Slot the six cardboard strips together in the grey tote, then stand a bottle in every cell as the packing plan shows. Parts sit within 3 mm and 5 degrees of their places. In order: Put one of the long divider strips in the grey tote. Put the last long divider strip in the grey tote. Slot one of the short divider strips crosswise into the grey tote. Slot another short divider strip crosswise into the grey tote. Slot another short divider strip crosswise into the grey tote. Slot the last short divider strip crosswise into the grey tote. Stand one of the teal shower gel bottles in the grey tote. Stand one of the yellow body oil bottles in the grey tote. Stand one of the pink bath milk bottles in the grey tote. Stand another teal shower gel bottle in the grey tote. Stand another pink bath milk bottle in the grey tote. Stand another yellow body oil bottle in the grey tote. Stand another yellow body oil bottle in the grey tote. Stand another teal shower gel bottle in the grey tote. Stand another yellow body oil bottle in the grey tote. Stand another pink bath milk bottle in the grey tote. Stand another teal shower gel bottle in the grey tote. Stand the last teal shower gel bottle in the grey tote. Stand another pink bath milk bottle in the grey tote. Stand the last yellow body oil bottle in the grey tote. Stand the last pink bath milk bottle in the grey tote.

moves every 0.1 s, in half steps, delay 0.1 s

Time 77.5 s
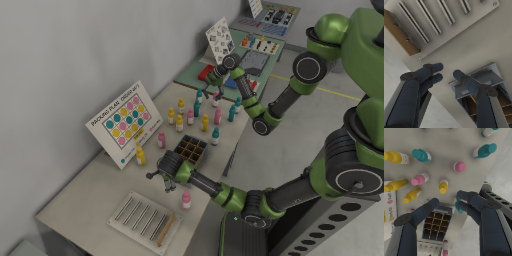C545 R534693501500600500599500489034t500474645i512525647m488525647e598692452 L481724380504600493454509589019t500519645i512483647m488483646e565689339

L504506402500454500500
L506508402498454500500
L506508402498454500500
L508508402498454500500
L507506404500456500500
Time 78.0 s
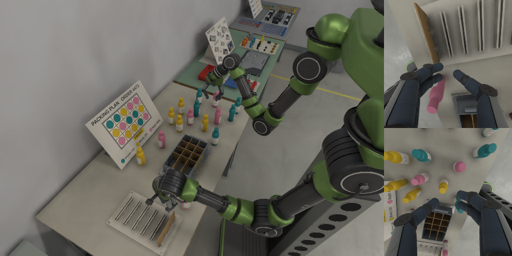C545 R534693501500600500599500489034t500474645i512525647m488525647e598692452 L481726359507600495426509567019t500519645i512483647m488483646e572692332

L508506416500460502500
L506504432498468502500
L504502460498480500500
L503500482
hold
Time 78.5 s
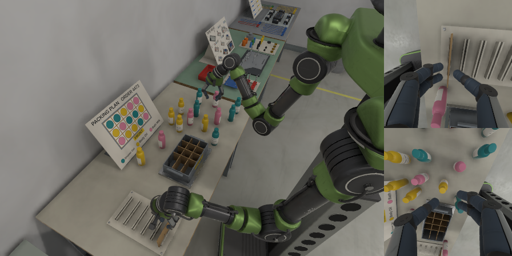C545 R534693501500600500599500489034t500474645i512525647m488525647e598692452 L482727342508600497411509545019t500519645i512483647m488483646e577693329

hold
hold
L502520498
L502542498500502502500
L504558501
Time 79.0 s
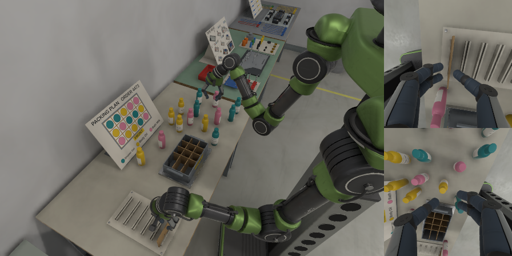C545 R534693501500600500599500489034t500474645i512525647m488525647e598692452 L482728342508600496410509544019t500519645i512483647m488483646e577693329

L504554501t500497500i500503499m500502500
L504536501t500497499i500504499m500503499
L504518499t500498500i500502500m500502500
Lt500496499i500504499m500503499
Lt500500501i500500501m500500501
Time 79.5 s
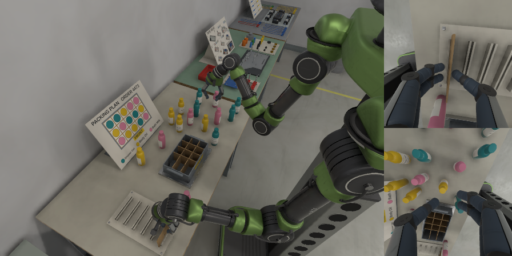C545 R534693501500600500599500489034t500474645i512525647m488525647e598692452 L483738342508600496411509544014t500516645i512485646m488485646e579694329

Li500499500
L502498498t500497500i500504500m500504500
Lt500495500i500505500m500505500
Lt500495500i500505500m500505500
Lt500496500i500505500m500505500
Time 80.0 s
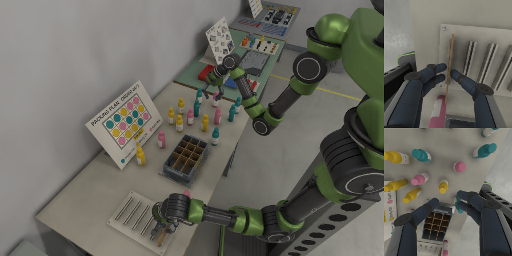C545 R534693501500600500599500489034t500474645i512525647m488525647e598692452 L483738342508600496411509544005t500512645i512490647m488489647e580694329

Lt500495500i500505500m500505500
Lt500495500i500505500m500505500
Lt500495498i500504498m500503498
L502500498t500490495i500508496m500507496
Lt500486492i500511494m500511494
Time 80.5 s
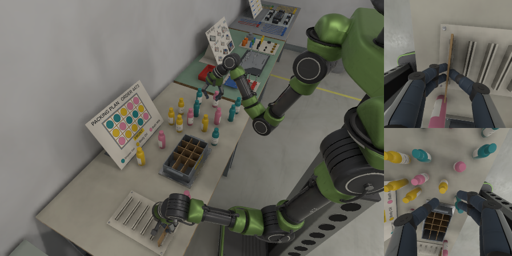C545 R534693501500600500599500489034t500474645i512525647m488525647e598692452 L483738342508600496411509544000t500509646i512493647m488492647e580694329

hold
Lt500486493i500513494m500512495
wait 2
L502470500
L502438500
L502398498
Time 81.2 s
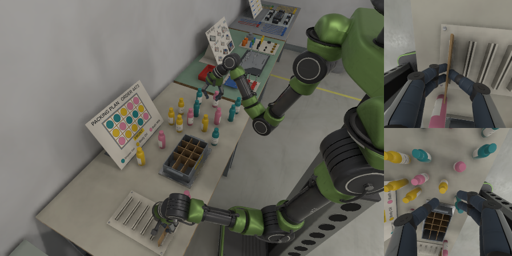C545 R534693501500600500599500489034t500474645i512525647m488525647e598692452 L483736342508600496411509544000t500508645i512493647m488493646e580694329

L502378498
L502366502500502500500
L504370513500508500500
L507396535498520500500
L510428556498534498500
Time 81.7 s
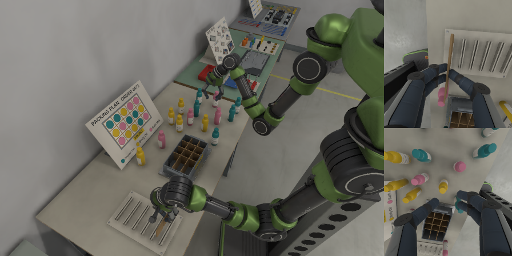C545 R534693501500600500599500489034t500474645i512525647m488525647e598692452 L483710343507600496412508547000t500508645i512493646m488493646e573692329

L512462572498544498500
L513484579500546498500
L513496581500546498500
L513498581500546498500
L513498581500548500500
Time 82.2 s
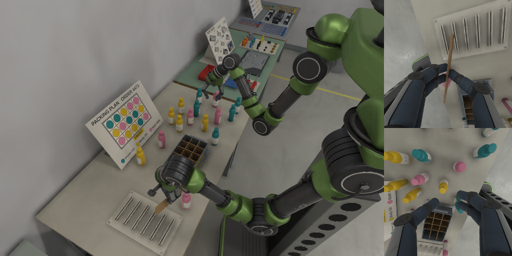C545 R534693501500600500599500489034t500474645i512525647m488525647e598692452 L486703359506600493431510572000t500508645i512493646m488493646e567690333

L513500581502548500500
L515500581502548500500
L513498581500546500500
L513498581500546500500
L513498579500546500500
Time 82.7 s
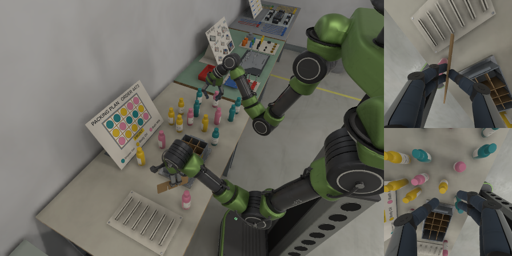C545 R534693501500600500599500489034t500474645i512525647m488525647e598692452 L488703377503599490460510591000t500508645i512493646m488493646e564689339

L513500579500546498500
L513500579500546498500
L513498581502548500500
L515498579502548500500
L513498579502548500500
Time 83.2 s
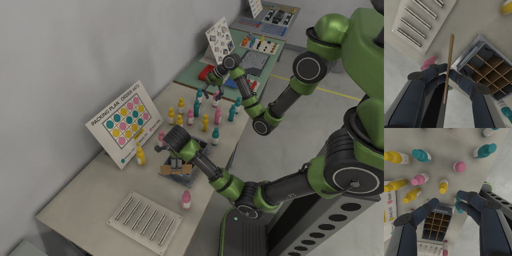C545 R534693501500600500599500489034t500474645i512525647m488525647e598692452 L490703394500599489495511599000t500508645i512493646m488493646e560686346

L513500579500546500500
L513500579500546500500
L513504579500546500500
L514526575500544500500
L513552566500540500500
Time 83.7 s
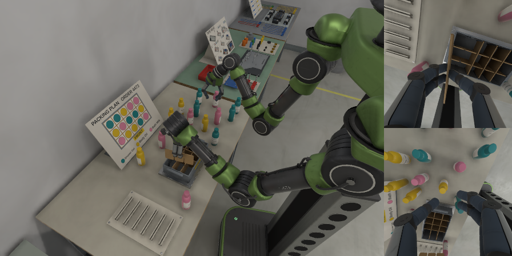C545 R534693501500600500599500489034t500474645i512525647m488525647e598692452 L493704412496599490529511595000t500508645i512493646m488493646e555681355

L510572546502528500500
L505572523502516500500
L503550507
hold
hold
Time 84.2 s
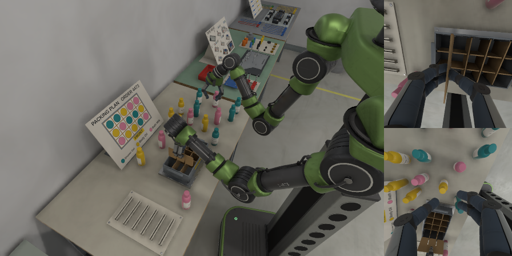C545 R534693501500600500599500489034t500474645i512525647m488525647e598692452 L494717420495599490545511589000t500508645i512493646m488493646e555680358

hold
L500498498
L500500498
L501506496501498506500
L501512496503498510500
L503516494503498510500
